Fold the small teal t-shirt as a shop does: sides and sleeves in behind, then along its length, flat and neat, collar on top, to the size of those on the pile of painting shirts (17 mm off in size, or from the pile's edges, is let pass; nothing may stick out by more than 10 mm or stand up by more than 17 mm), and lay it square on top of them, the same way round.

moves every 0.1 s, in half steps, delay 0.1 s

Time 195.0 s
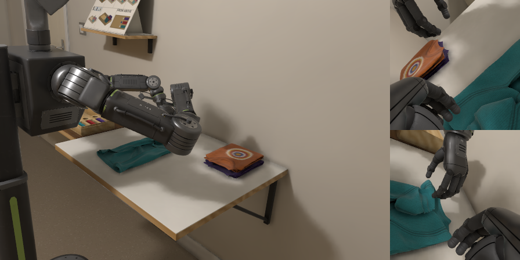C521 R494619560500600500510500599034t513516604i518563605m503563605r490563602l476565592e499588463 L475631601500600501425499566046t512490604i518431606m503432605r490431602l477429592e387586603

L441452499498460499500
L432462500498454499500
L423470499498450499500e404488532
L419478499497448501500e404486528
L420484498497446501500
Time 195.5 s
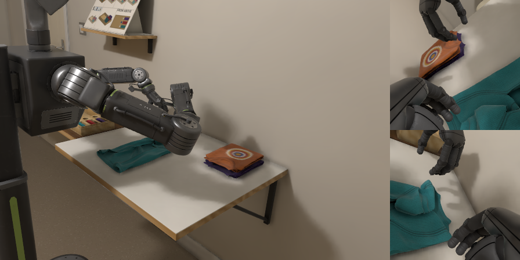C521 R494619560500600500510500599034t513516604i518563605m503563605r490563602l476565592e499588463 L464622602500600501410500543046t512490604i518431606m503432605r490431602l477429592e370584610

L422488498498448499500
L426490498498450499500
L432492498500454500500
L443496498499460502500
L460498498499474502500
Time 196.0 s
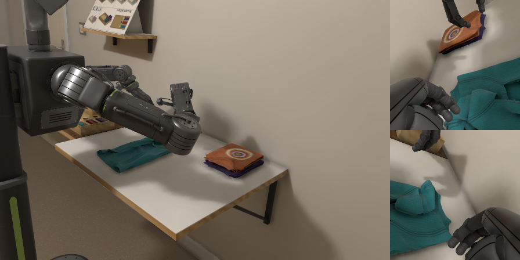C521 R494619560500600500510500599034t513516604i518563605m503563605r490563602l476565592e499588463 L450620602500600501400500510046t512490604i518431606m503432605r490431602l477429592e353582614

hold
L489498500500494500500
L496498499
hold
hold
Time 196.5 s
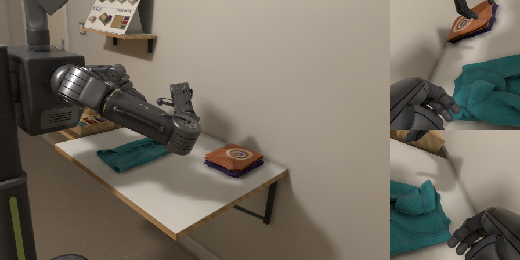C521 R494619560500600500510500599034t513516604i518563605m503563605r490563602l476565592e499588463 L445620602500600501400500498046t512490604i518431606m503432605r490431602l477429592e348582614

hold
R498490499e501486503 L498490499e502490501
R498478499e501474503 L498478499e502476501
R498458499e501456503 L498460499e502460501
R499442497e501446503 L499442497e504448501
R499430497e503440503 L499430497e504440501
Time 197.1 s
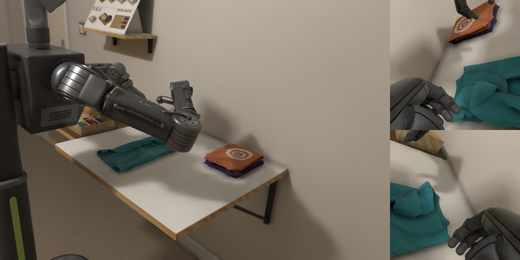C521 R494616560500600500510500599034t513516604i518563605m503563605r490563602l476565592e499585463 L445617602500600501400500498046t512490604i518431606m503432605r490431602l477429592e348579614

R499432497e500440504 L499432497e504440501
R498434499e500440504 L498434499e504440501
R498440499e500442504 L498440499e502442501
R498442499e500444504 L498442499e502444501
R498446499e499448502 L498446499e503448499
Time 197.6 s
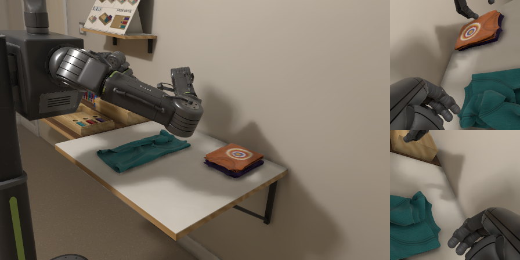C521 R494604560500600500510500599034t513516604i518563605m503563605r490563602l476565592e500573464 L445604602500600501400500498046t512490604i518431606m503432605r490431602l477429592e348568614

R498444499e499446502 L499444497e503446499
R498444499e499444502 L499444497e503444499
R498448499e499444502 L499448497e503444499
R499460497e497452501 L498460499e501452498
L498476499
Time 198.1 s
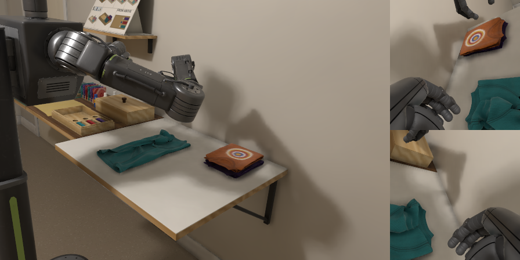C521 R494593560500600500510500599034t513516604i518563605m503563605r490563602l476565592e500562464 L445594602500600501400500498046t512490604i518431606m503432605r490431602l477429592e348557614

hold
hold
R498496499
hold
hold
hold
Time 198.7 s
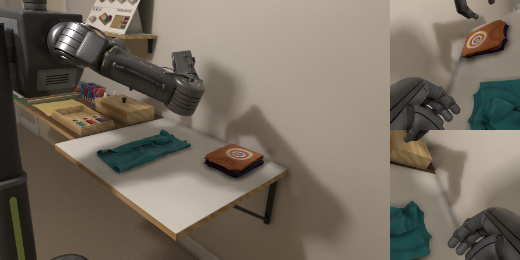C521 R494590560500600500510500599034t513516604i518563605m503563605r490563602l476565592e499558463 L445591602500600501400500498046t512490604i518431606m503432605r490431602l477429592e348553614

R497508507500502500500i500499500r500498500l500498500 L488506487498496499500t500496500i500504500m500504500r500504500l500505500
R496520518500506500500t500506500i500496500m500498500 L476514474499492497500t500495500i500505500m500505500r500505500l500506500
R493532529498510499500t500502500i500498500r500499500 L464526459499488497500t500495500i500505500m500505500r500505500l500506500
R493540536498514499500t500506499i500496499m500498499 L454532451501486496500t500496500i500505500m500505500r500505500
R490546543498516499500t500498500i500501500m500499500 L449538442501484496500t500499500i500501500m500501500l500502500
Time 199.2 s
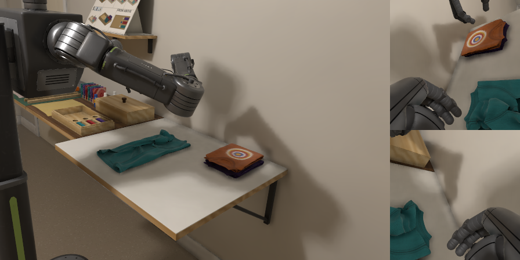C521 R494594563500600500513500599028t513519604i518560605m503561605r490561602l476563592e499560466 L442594598501600500400501494036t513485604i518436606m503437605r490436602l477436592e345554613

R491552546499518502500 L445542436500482496500t501490499i500506499m500502500
R490558550499520502500t500497501 L443548431499480497500t500499500i500502500
R491560552498520499500 L441552429499478497500t500495499i500504499m500502499
R490562556498522499500 L440556426500478496500t499502500i500499500m500501500
R491564559498522499500 L439558424500478496500m500500501
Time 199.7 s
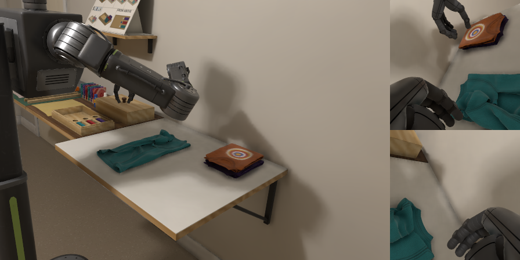C521 R492604573499600498526502597030t513518605i518561605m503560605r490561602l476563592e496566475 L431603586503600501402503481026t513480604i518441605m503440605r490439602l477437592e337560610

R488566560498522499500 L440562422500478496500m500499501
R490566560498522499500 L442564422501476496500e477554466
R489566558500522500500 L445566424501476496500
R491564557500522500500 L449566425501476496500
R490562554501522498500 L454566429501478496500
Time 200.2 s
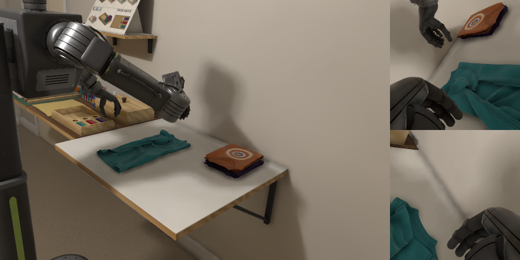C521 R490617585497600496540504592030t513518605i518561605m503560605r490561602l476563592e489572488 L420615572506600502406506466029t512481604i518440605m503439606r490439602l477437592e331570603

R491558552499520497500 L457564433501480496500
R491554548499520497500 L459562438501480498500
R492550544498518499500 L464558442501482498500
R494544538500516500500 L468552448501484498500
R494538532500512500500 L475544454501486498500
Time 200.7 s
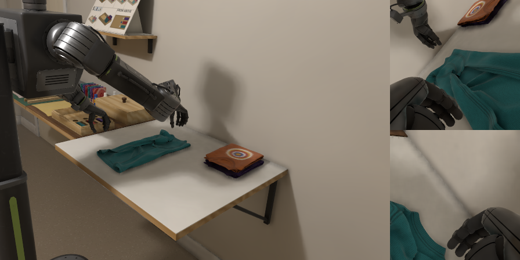C521 R489629595497600495551506586030t513518605i518561605m503560605r490561602l476563592e481576500 L412628560507600503412508453029t512481604i518440605m503439606r490439602l477437592e328581594

R496526522 L482530468
R496514511501504498500
R499504504
hold
L499500497
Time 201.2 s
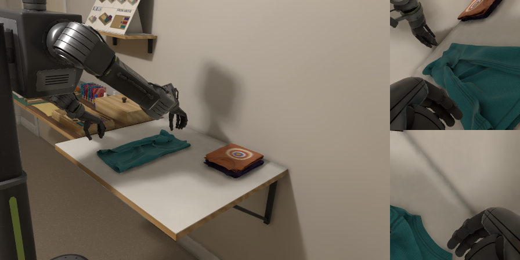C521 R488633598497600495555505583030t513518605i518561605m503560605r490561602l476563592e476577505 L410633555508600504415509449029t512481604i518440605m503439606r490439602l477437592e326586588

hold
hold
hold
L501500498
R501498496
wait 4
R498498499 L501498496502508501500
R497496503499502502500 L503498497502516501500
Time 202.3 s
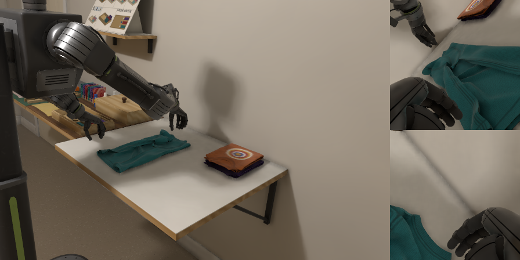C521 R489633598497600496555505583030t513518605i518561605m503560605r490561602l476563592e476577505 L410633555508600504415509449029t512481604i518440605m503439606r490439602l477437592e326586588

R495496507 L507496498501524503500
R495494509497500503500 L506496500499530502500
R492494510 L508496501499534502500
R491494512497500503500 L508496501499538502500
R491494514497500501500 L508496501501542503500
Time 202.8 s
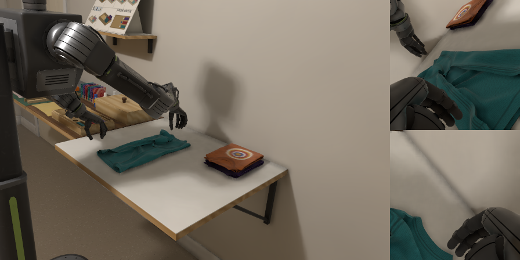C521 R488632600496600494555507583030t513518605i518561605m503560605r490561602l476563592e476576507 L411632555507600503408508462029t512481604i518440605m503439606r490439602l477437592e327583591

R491494514497500503500 L508496501500546504500
R488492515497500503500 L511494500500548504500
R491492514497500503500 L511494500499548504500
R491492514495500502500 L513494500499550502500
R490492515 L513494500499550504500
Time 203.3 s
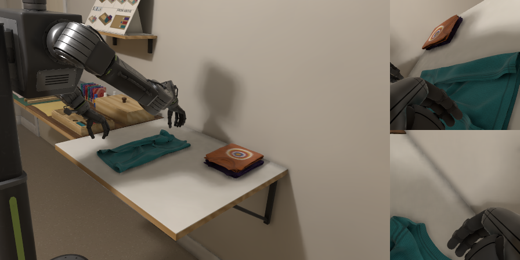C521 R486631603494599492555510583030t513518605i518561605m503560605r490561602l476563592e473575511 L413632555505600502401505492029t512481604i518440605m503439606r490439602l477437592e328576598

R490492515495500502500 L513494500500550504500
R488492515 L511494500500550504500
R491492514497500503500 L511494500501550503500
R491492514497500503500 L511494500499548502500e540454536
R491492514 L511494500499546502500e543456533
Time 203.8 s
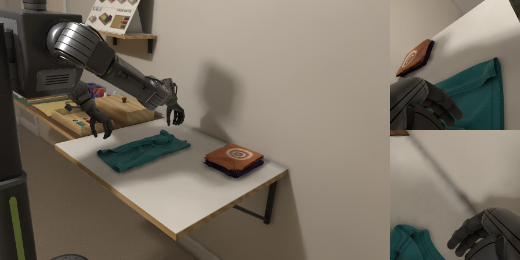C521 R484630606493599489555513582030t513518605i518561605m503560605r490561602l476563592e471572516 L415631556503600501403503525029t512481604i518440605m503439606r490439602l477437592e332570604

R491494512497500501500 L510494502499544504500
R491494512497500501500 L510494502500540504500
R492494510497500501500 L510494502500536504500
R493494508497500501500e490480522 L509496499501532503500
R493494506497500501500e493478519 L507496498499528502500
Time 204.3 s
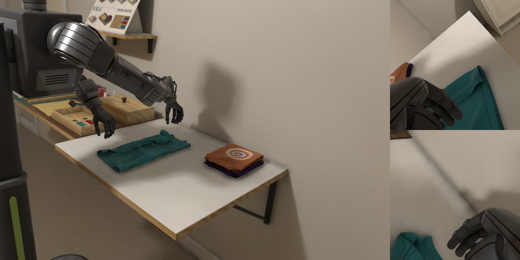C521 R483629609491599487555516582030t513518605i518561605m503560605r490561602l476563592e468570520 L417630556501600500415501552029t512481604i518440605m503439606r490439602l477437592e340562610

L503498497499520502500
hold
L501498496
hold
R499498497
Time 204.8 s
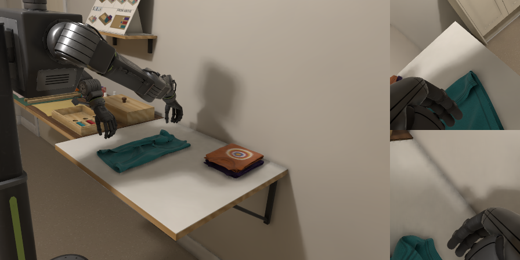C521 R482629610491598485555517582030t513518605i518561605m503560605r490561602l476563592e467567523 L418630556500600500422500563029t512481604i518440605m503439606r490439602l477437592e345558612

hold
hold
L499500497
R500508496e499510504 L499510497e504510501
R500524496e499526502 L499526497e504526501
R500544496e497544503 L501544498e504544501
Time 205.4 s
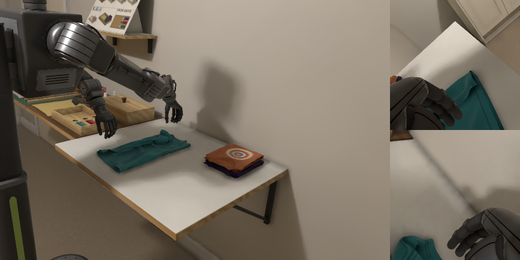C521 R482629610491598485555517582030t513518605i518561605m503560605r490561602l476563592e467567523 L418630556500600500422500563029t512481604i518440605m503439606r490439602l477437592e345558612

R499554497e497552503 L501554498e502554501
R499554497e497556503 L501554498e502556501
R499542497e499546502 L499544497e502546501
hold
hold
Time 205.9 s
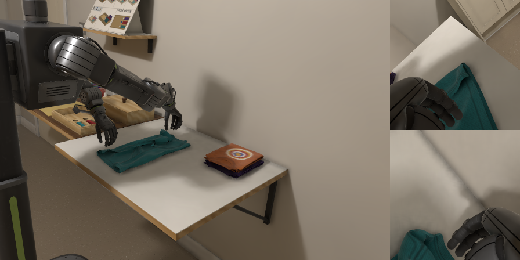C521 R482639610491598485555517582030t513518605i518561605m503560605r490561602l476563592e467577523 L418640556500600500422500563029t512481604i518440605m503439606r490439602l477437592e345567612

R500502496
hold
hold
hold
R499506497 L503508497
R499512497 L504514500
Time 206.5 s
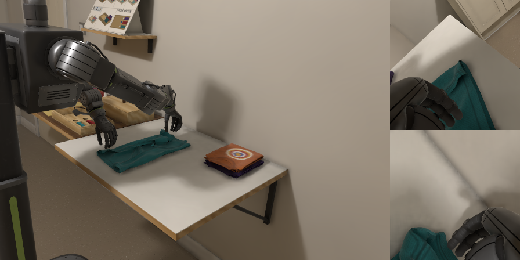C521 R482640610491598485555517582030t513518605i518561605m503560605r490561602l476563592e467579523 L418641556500600500422500563029t512481604i518440605m503439606r490439602l477437592e345569612

R499520497e490494509 L506522500502500501500
R501524498e488492510 L507528503
R501526496e486492514 L508532501
R501526496e484494515 L510532502504500501500
R501524498e482496514 L508530501
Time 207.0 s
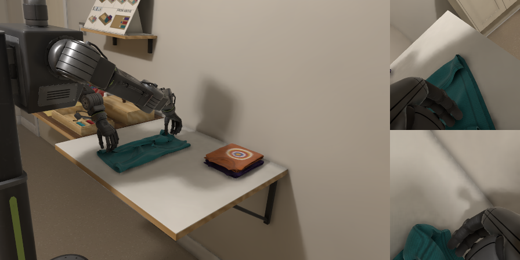C521 R482645610491598485555518582030t513518605i518561605m503560605r490561602l476563592e466578524 L419646557500600500422500563029t512481604i518440605m503439606r490439602l477437592e347571611

R501520498502500501500e482496514 L506526500
R501512498e487496512 L504516500
Re493498508
hold
hold
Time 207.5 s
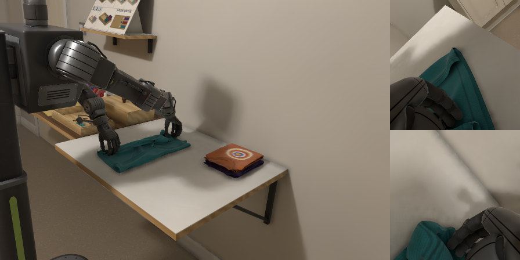C521 R482648610490599486555517582030t513518605i518561605m503560605r490561602l476563592e463577526 L420650557499600501422498563029t512481604i518440605m503439606r490439602l477437592e349573610

hold
hold
hold
Lt500501500
R498498495 Lt501501501
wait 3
R500498496 Lt500501500
hold
hold
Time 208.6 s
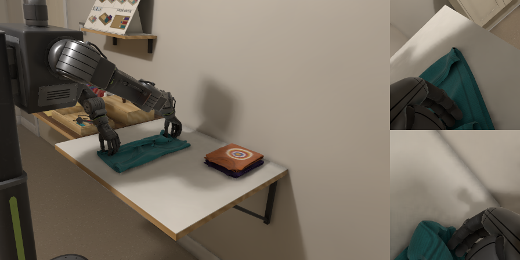C521 R482648610490599486555517582030t513518605i518561605m503560605r490561602l476563592e464578526 L420650557499600501422498563030t513482605i518440605m503439606r490439602l477437592e349573610

R498498493t500506500i500495500m500495500r500495500l500495500 L498500499t500494499i500504500m500506499r500505500l500505500
R497498492 L496500500
R495496490t500506500i500495500m500495500r500494500l501495500e512498496 L492500503i500504500m500506500r500505500l500505500
R495496490t500505500i500495500m500495500r500494500l501495500e513494494 L492500503t500496500i500504500m500505500r500505500l500505500
R496496488t500504500i500495500m500495500r500494500l500495500e515494495 L490500505i500504500m500505500r500505500l500505500
R493498489t500505500i500495500m500495500r500494500l500495500e513496494 L492500503t500498500i500505500m500505500r500505500l500505500
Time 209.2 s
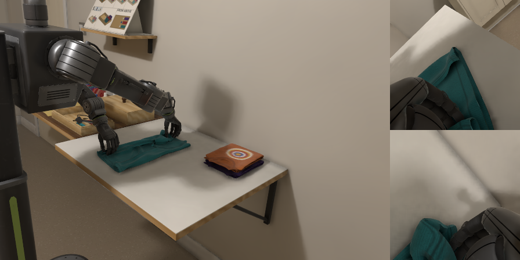C521 R481648609490599486555517582015t513525605i518554605m503553605r490553602l477556592e465578524 L419650558499600501422498563017t513476604i518445605m503447605r490446602l477444592e348573611

R494498487t500505500i500494500m500495500r500494500l500495500 L492498503t500497500i500505500m500505500r500505500l500505500
R493498489t500505500i500494500m500495500r500494500l500495500 L492498503t500497500i500505500m500505500r500505500l500505500
R495496490t500505500i500494500m500495500r500494500l500495500 L492498503t500497500i500505500m500505500r500505500l500505500
R495498490t500505500i500494500m500495500r500494500l500494500 L492500503t500496500i500506500m500505500r500505500l500505500
Rt500506500i500494499m500494500r500494499l500494500 L493500502t500496500i500506500m500505500r500506500l500505500
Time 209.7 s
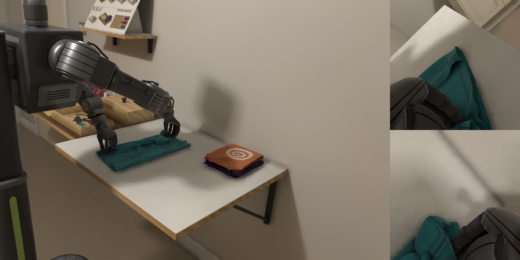C521 R480648608490599486555517582001t513532605i518546606m503546606r490544603l477548592e468578522 L418650559499600501422498563006t513472604i518452606m503455606r490453602l476452592e346572611

R497498492t500507499i500493498m500494499r500495499l500494500 L495500502t500496500i500507499m500506499r500506500l501505500
Ri499495499m500495499l500495500 Lt500495500i500508498m500506499r500506500l501505500
Rt501522492i498489496m501494496 Lt500494500
Rt504537482i497481491m501489494 Lt500492499
Rt506546470i497475486m501486491 Lt502481493i498510496m501507497l500501500
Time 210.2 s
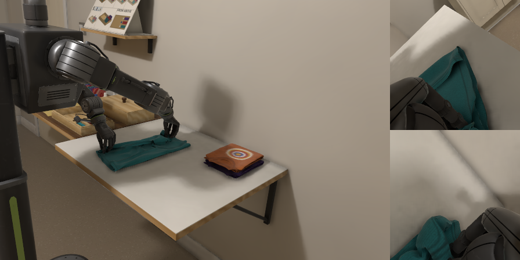C521 R480648607490599486555517582000t513533606i518543606m504543606r489538602l476540592e469578521 L417650560499600501422498563000t513471606i518458606m503459607r490461603l477459592e346571611

Rt506545471m501487492 Lt504466483i497518491m501512494
Lt507457472i497525486m502515491
hold
hold
hold
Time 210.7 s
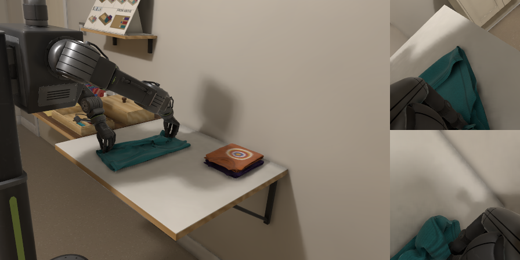C521 R480648607490599486555517582000t513535606i518544606m504542606r489538602l476540592e469578521 L417650560499600501422498563000t512469605i518458606m503460606r490462603l477460592e346571611

R501492496 L498494495500502500500
R501486496 L497486492
R503480497 L498476489
R503476497 L497470486498502499500
R506472496503500499500 L497466486
R506472496 L497466486
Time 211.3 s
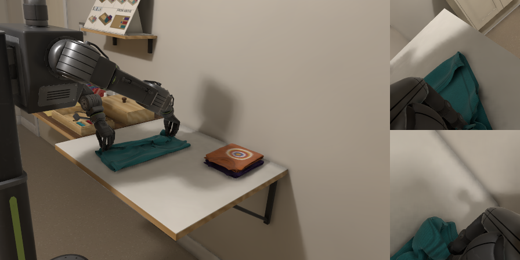C521 R480645607490599486555517582000t513535606i518544606m504542606r489538602l476540592e471577521 L416647559499600501423499564000t512469605i518458606m503460606r490462603l477460592e345570611

R504474495 L497468486
R503478497 L496474488501502498500
R501484496 L497482490
hold
hold
